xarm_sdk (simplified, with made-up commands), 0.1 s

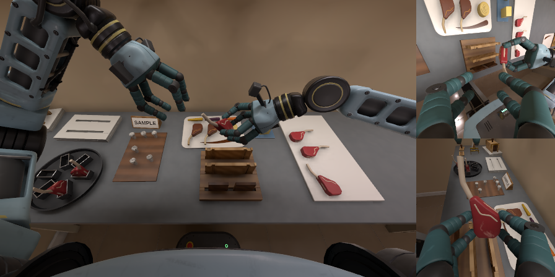R 405 -60 231, 14 78 -61, 99 -15 3, 40, tips 18 -28 131, 19 28 131, -19 29 131, -19 -24 131. L 389 83 322, -10 -53 -84, -9 -84 54, 42, tips 19 29 131, 19 -29 131, -19 -29 131, -19 29 131. Base. Head 0 52. Camera 129 0 529, 62 0 -79, 0 -100 0
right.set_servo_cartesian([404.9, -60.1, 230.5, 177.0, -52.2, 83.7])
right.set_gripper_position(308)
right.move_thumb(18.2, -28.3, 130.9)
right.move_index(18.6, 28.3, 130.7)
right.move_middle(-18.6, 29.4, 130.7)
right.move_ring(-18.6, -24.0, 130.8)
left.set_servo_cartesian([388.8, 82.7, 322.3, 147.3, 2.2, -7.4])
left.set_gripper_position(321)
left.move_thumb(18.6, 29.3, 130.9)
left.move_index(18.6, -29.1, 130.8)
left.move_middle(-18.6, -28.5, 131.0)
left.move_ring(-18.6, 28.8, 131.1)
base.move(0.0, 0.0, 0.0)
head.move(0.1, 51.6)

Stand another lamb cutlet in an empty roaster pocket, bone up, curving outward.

right.set_servo_cartesian([408.3, -23.2, 222.4, 177.2, -55.1, 83.2])
right.set_gripper_position(196)
right.move_thumb(18.1, -20.9, 129.6)
right.move_index(19.6, 15.8, 127.8)
right.move_middle(-17.6, 18.4, 128.7)
right.move_ring(-17.6, -12.9, 128.2)
left.set_servo_cartesian([389.3, 61.1, 318.0, 145.3, 0.0, -10.0])
left.set_gripper_position(320)
left.move_index(18.6, -29.0, 130.8)
left.move_middle(-18.6, -28.1, 130.8)
left.move_ring(-18.6, 28.9, 131.0)
head.move(0.3, 51.7)
